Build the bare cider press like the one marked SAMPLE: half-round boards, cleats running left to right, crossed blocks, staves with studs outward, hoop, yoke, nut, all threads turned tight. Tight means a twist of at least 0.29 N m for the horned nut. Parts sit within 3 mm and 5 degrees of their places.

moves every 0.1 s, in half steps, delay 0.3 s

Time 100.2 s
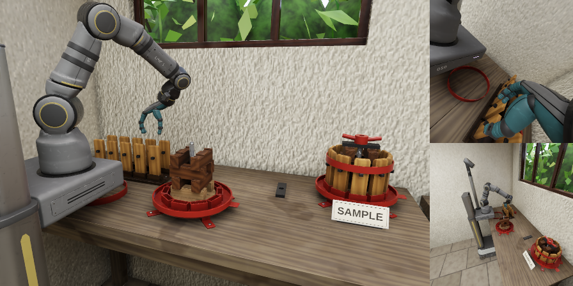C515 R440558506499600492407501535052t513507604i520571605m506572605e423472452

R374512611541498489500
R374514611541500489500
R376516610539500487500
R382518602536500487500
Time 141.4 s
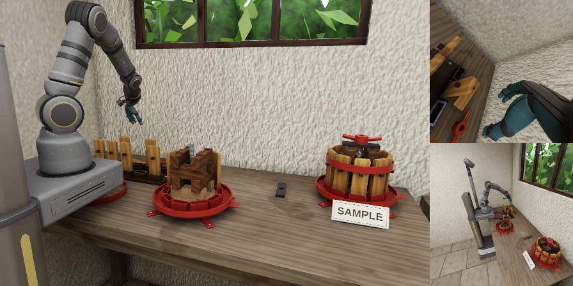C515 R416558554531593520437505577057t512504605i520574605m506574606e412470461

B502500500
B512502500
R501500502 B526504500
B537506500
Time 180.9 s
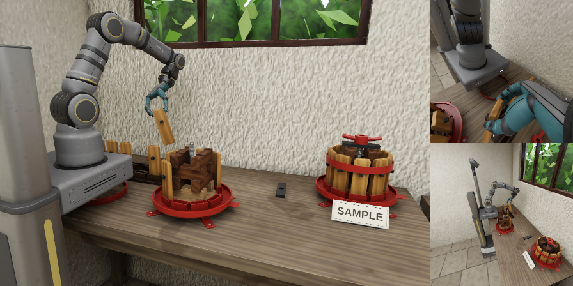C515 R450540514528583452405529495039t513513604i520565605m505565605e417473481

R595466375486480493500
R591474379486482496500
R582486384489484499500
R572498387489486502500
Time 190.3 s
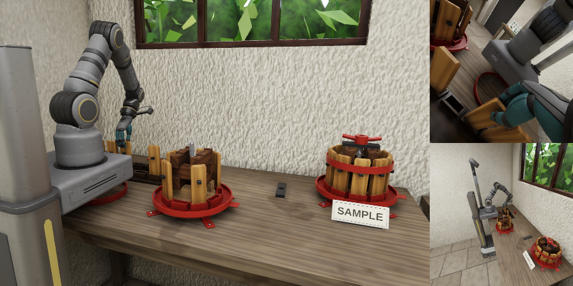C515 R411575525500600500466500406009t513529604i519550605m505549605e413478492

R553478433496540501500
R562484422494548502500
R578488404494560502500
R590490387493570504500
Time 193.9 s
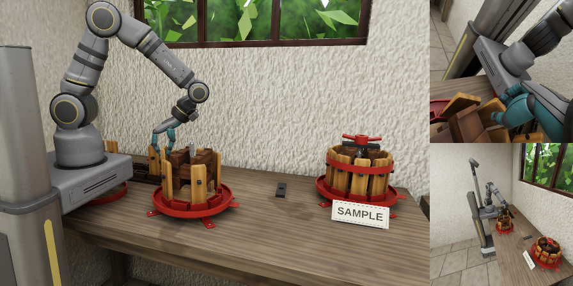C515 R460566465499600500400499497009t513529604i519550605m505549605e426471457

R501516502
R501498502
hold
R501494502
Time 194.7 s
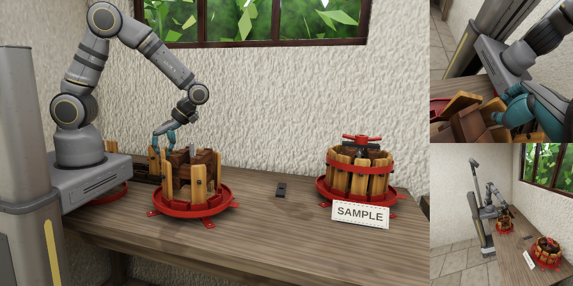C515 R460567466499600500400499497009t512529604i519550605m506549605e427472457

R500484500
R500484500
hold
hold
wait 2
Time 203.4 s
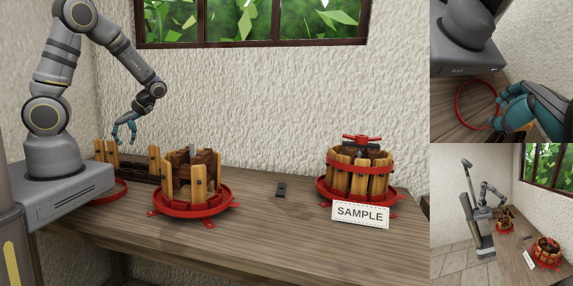C515 R422564491498600501400498496027t512520605i520559606m506559606e411469447

R435498602502414499500
R433500600502412499500
R436502597502414499500
R438506593502416499500
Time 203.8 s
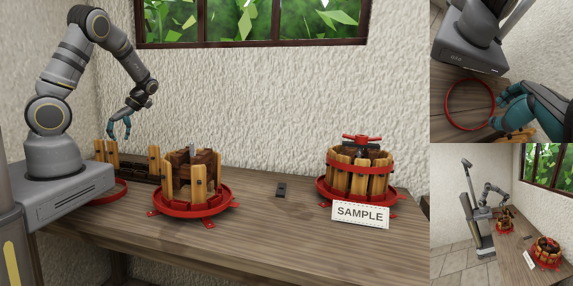C515 R412564506498600500410498457027t512520605i520559606m506559606e416474456

R446510581502426499500
R455516568502438499500
R471526543502458499500
R484532524502476499500
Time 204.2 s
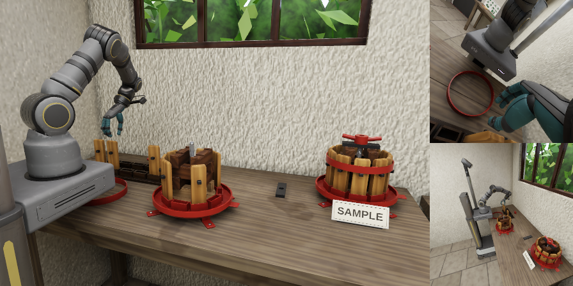C515 R401564523499600499443499418027t512520605i520559606m506559606e417484473

R495524510
R500512503
hold
hold
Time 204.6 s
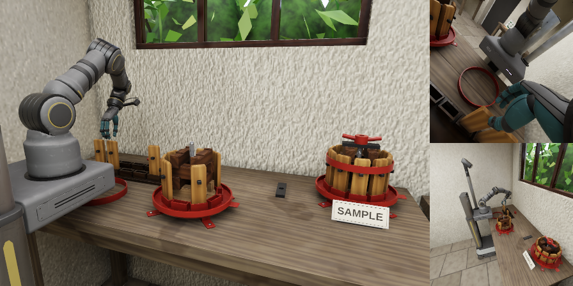C515 R396569531500600499465499406027t512520605i520559606m506559606e413493484

hold
R502514499501500502500
R502530499t500504500i500496500m500496500
R502542499t500506500i500494500m500494500
R502542499i500494500m500494500
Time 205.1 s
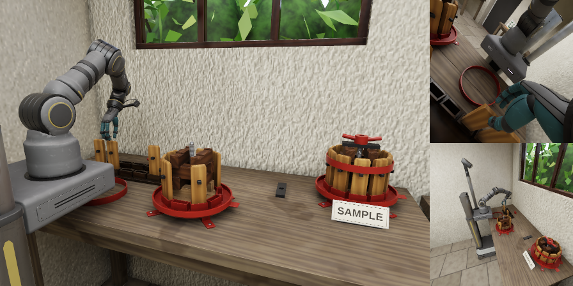C515 R396570531500600500466500406027t512520605i520559606m506559606e413494485

R502530499t500505500i500494500m500494500
Rt500505500i500494500m500494500
Rt500505500i500494500m500494500
Rt500500499i500494500m500498499
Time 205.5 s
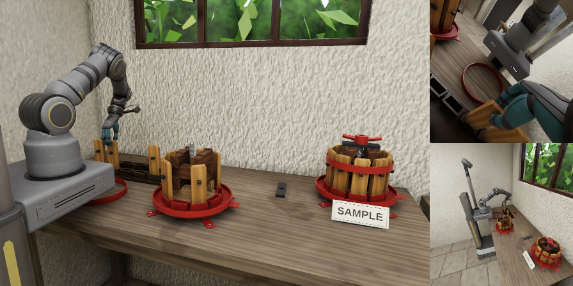C515 R396576531500600500466500406018t513524605i520555606m506554606e414497486

Rt501506498i499497499m499497498
Rt501514495i499494497m499494496
Rt502522492i498492496m499491496
Rt502522492i498491496m499491496
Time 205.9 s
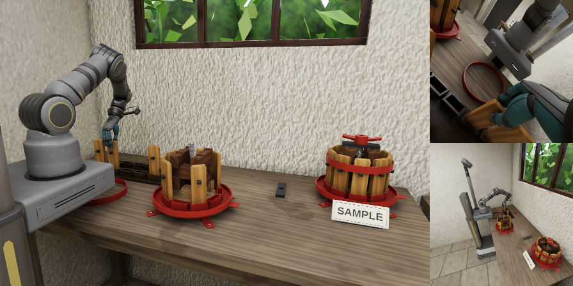C515 R396577531500600500466500406012t512525605i521549606m506549606e414497487

hold
R500496500m500490495
R500482500i498490496
R502466499t503520492
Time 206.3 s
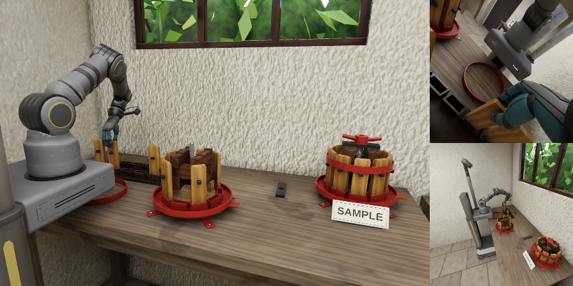C515 R396578531500600500466500406009t512528604i520549605m505549605e414497487

R506452495500502500500
R511446491501508502500
R522448483498518501500
R536452474498528501500
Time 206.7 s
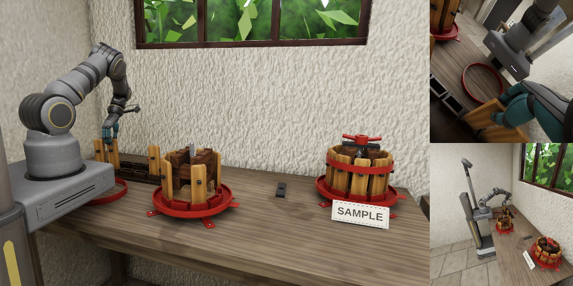C515 R396574531500600500466500406009t512528604i520549605m506549605e414496486

R551454464497538503500
R564450455498548504500
R582442442498564504500
R600434429500578506500
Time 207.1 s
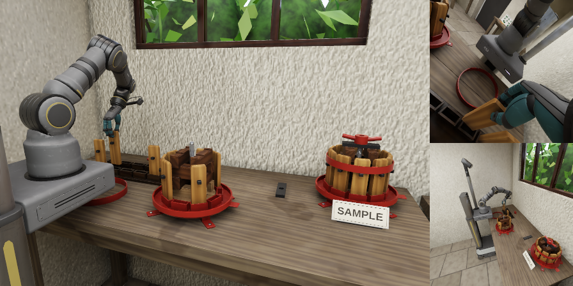C515 R400566528499600500455500411009t513528604i520549605m506549605e415491481

R613428420500588506500
R622428418502594506500
R625432418504596505500
R628434421504598502500
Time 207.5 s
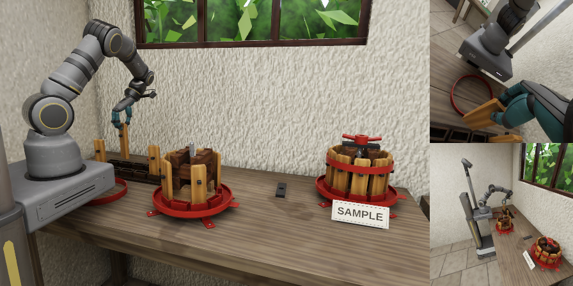C515 R412557519497600500429498430009t513528604i520549605m506549605e420482468

R627438424506598500500
R626442428504598499500
R625448431506598498500
R622452434505596496500
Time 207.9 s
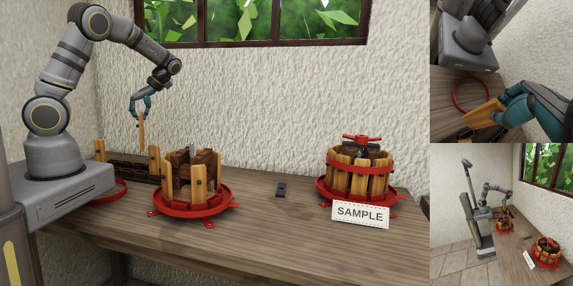C515 R436544504496600506401497487009t513528604i520549605m506549605e418473451

R621458438505596493500
R618462440502596493500
R616468445501598492500
R613472447499598493500
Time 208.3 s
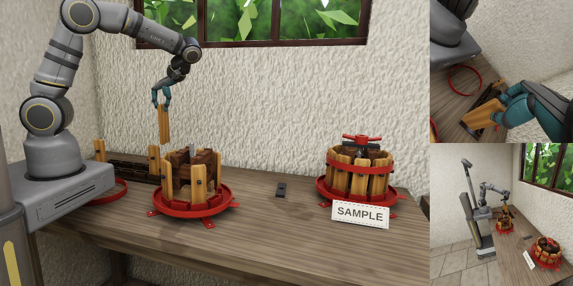C515 R458534492502599510411497545009t513528604i520549605m506549605e415470442

R606480451499598493500
R601488455498598494500
R594498459498598494500
R588508461496598495500
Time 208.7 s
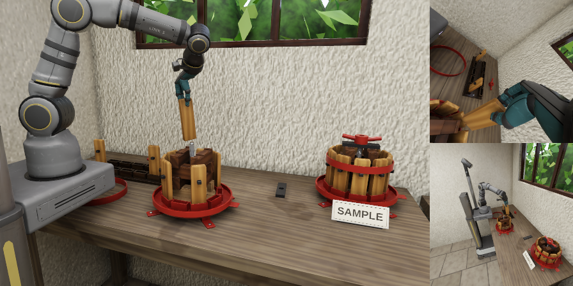C515 R478529482511599506451500587009t513528604i520549605m506549605e414470438

R579518463496598498500
R572530467497598500500
R561542473500598503500
R551554477501598504500
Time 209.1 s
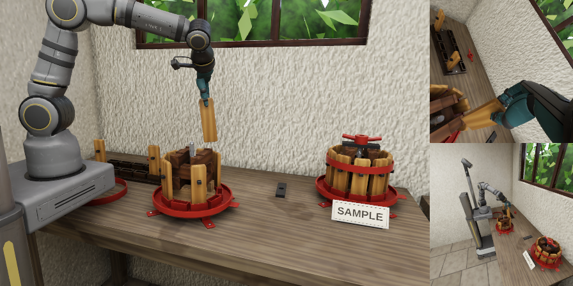C515 R493528475515599498501502600009t513528604i520549605m506549605e413469437

R541566480504596505500
R531576484507596505500
R521586487511596504500
R512592490513594502500
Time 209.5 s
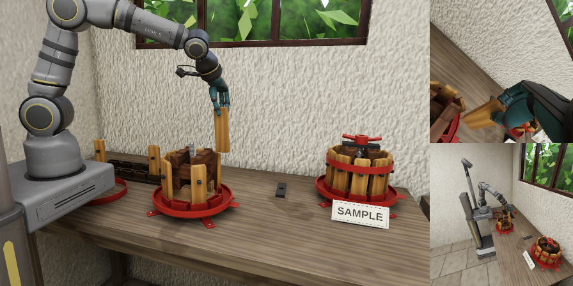C515 R505536468508599490563503578009t513528604i520549605m506549605e413469438

R502596490513588500500
R495592494511578498500
R485574497509558498500
R477554501504538499500t501520493m498490496
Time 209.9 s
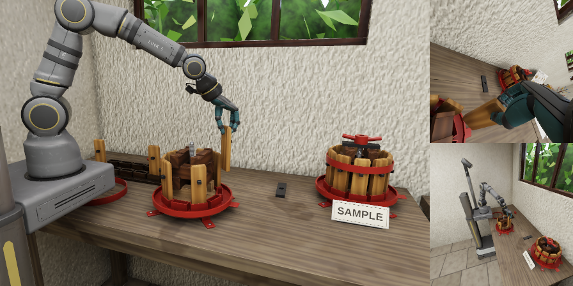C515 R509551465500600495595502531009t513528604i520549605m506549605e415470442

R480530501502518499500
hold
hold
hold
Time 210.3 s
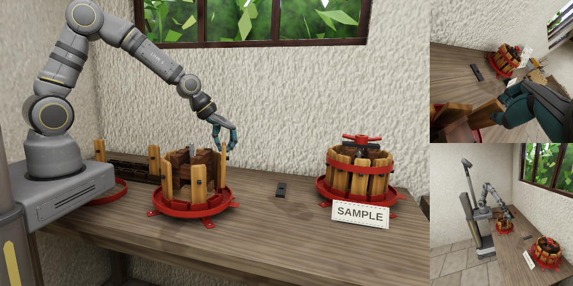C515 R506563464500600500600500498009t512528604i520549605m506549605e416472452

hold
hold
hold
R498500501
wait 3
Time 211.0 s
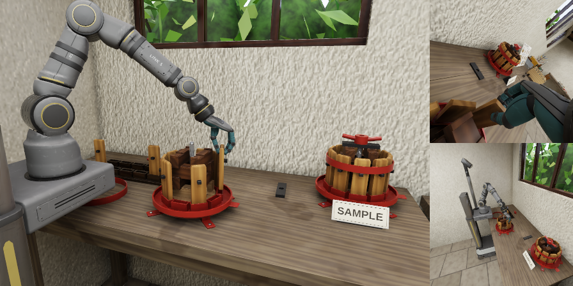C515 R506564464500600500600500496009t512528605i519549605m505549606e415473454

R501500502
R497502503498502501500
R494506502496502501500
R494508502
R494510502496500501500
R497510503
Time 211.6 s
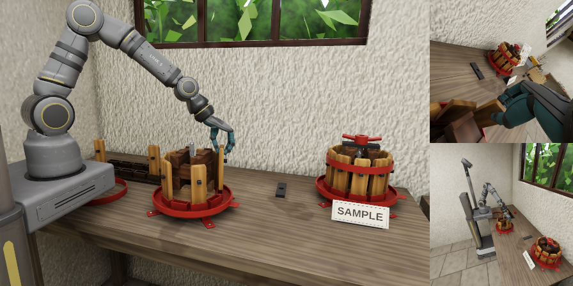C515 R505564464500600500600500496009t512528605i519549605m505549606e415473454

R498512501
R500514500
R500514500
R499516498500500500500
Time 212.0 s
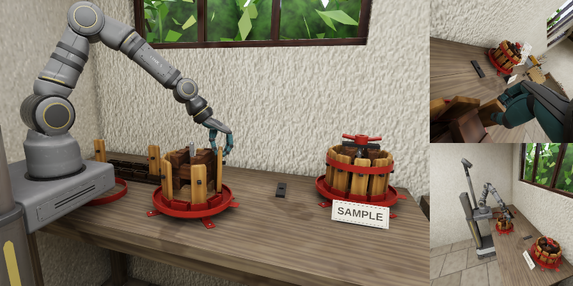C515 R504566464500600498600500496009t512528605i519549605m505549606e415473456

R501500502
R500498500
hold
hold
